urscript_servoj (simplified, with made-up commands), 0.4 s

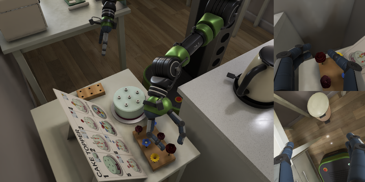R joints -3 -8 92 54 -54 90, 512 -112 28, 36 13 -92, -36 -89 -27, 126, tips 0 -75 146, 12 74 147, -12 74 147. L joints 17 6 81 -28 -33 130, 580 514 113, 15 87 -47, 92 -30 -25, 40, tips 0 29 146, 12 -28 147, -12 -28 147. Torso joints 560. Base. Camera 830 725 730, -34 -55 -77, -85 53 0
right: servoj([-0.0488, -0.1336, 1.6116, 0.9365, -0.9397, 1.5647])
right: rq_move(0)
right: set_thumb([0.000, -0.075, 0.146])
right: set_index([0.012, 0.074, 0.147])
right: set_middle([-0.012, 0.074, 0.147])
left: servoj([0.2915, 0.1049, 1.4133, -0.4821, -0.5694, 2.2734])
left: rq_move(174)
left: set_thumb([0.000, 0.029, 0.146])
left: set_index([0.012, -0.028, 0.147])
left: set_middle([-0.012, -0.028, 0.147])
set_torso([0.560])
set_base([0.000, 0.000, 0.0000])

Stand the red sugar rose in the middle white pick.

left: servoj([0.2989, 0.1205, 1.3168, -0.5375, -0.4943, 2.3360])
left: set_index([0.012, -0.028, 0.146])
set_base([0.000, 0.000, 0.0001])
